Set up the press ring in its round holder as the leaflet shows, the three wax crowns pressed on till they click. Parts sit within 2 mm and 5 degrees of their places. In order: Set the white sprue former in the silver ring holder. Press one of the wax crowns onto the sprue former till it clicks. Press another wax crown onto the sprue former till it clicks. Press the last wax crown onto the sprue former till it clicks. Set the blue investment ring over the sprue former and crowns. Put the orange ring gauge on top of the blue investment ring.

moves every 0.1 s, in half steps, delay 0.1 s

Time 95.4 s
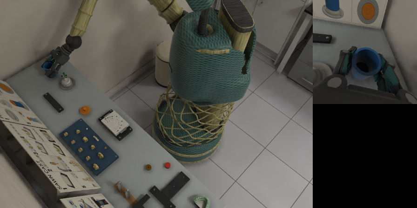C555 R359831533431562461451500587054e454719630

hold
hold
hold
R500484500
R502464499
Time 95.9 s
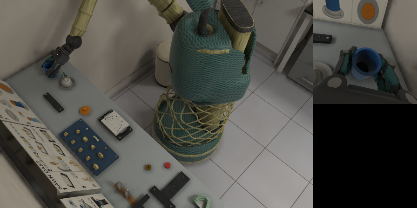C555 R359830532431562461451500587054e454719630

R507440496
R513424490502502499500
R526420482502506499500
R543426470502510499500
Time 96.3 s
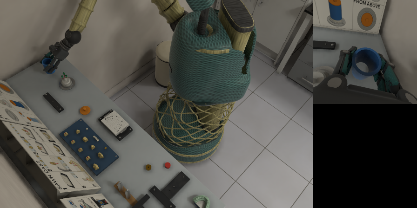C555 R360819532431562461451501587054e462709626

R560448460502512499500
R571470451500514500500e554452435
R573486450501516502500e543466439
R567496456502514499500e533474443
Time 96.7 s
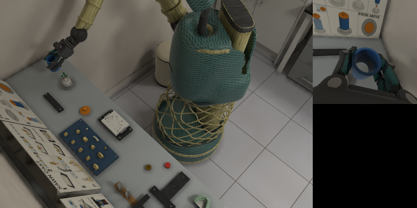C555 R370807525429562467458501591054e476695612

R548506467500510500500e519486458
R528512481500506500500e505496476
R513510490
hold
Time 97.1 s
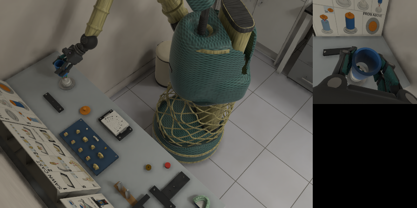C555 R383807516426562474467500594054e481692603

hold
hold
hold
hold
R500514500
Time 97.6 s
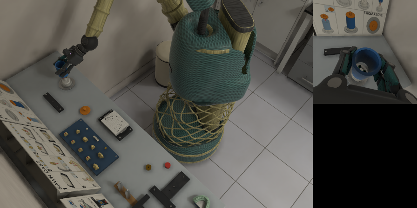C555 R384808516426562474467500594054e481692603

R500530500
R500544500
R502548499
R502544499
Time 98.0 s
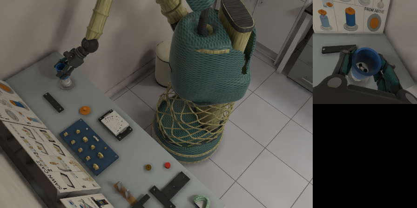C555 R384814516426562474467500594054e475696604

R500536500
R501526502
R503518501e487510498
R502514499e491508496
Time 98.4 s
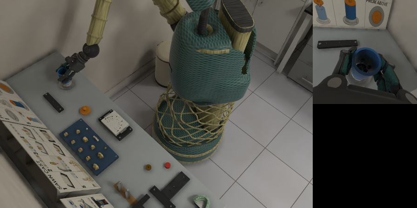C555 R384822516426562474467500594054e468701605

R499512498e492508498
R500508500e495506499
hold
hold
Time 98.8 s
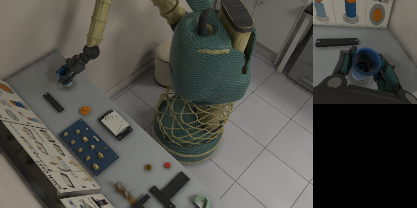C555 R384824516426562474467500594054e467703605

hold
R500502500500500500518
hold
hold
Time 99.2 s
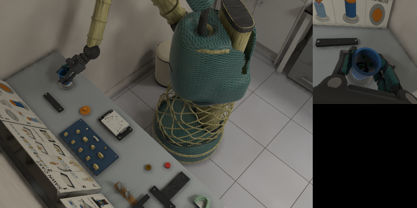C555 R384825516426562474467500594060e466703605

hold
R504490500
R512474504
R523454507
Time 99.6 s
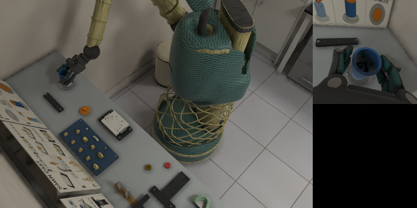C555 R384824516426562474467500594072e467702605

R534434510
R542432500502496499500e574448503
R549444480502488499500e565456496
R554470454502480499496e536476495
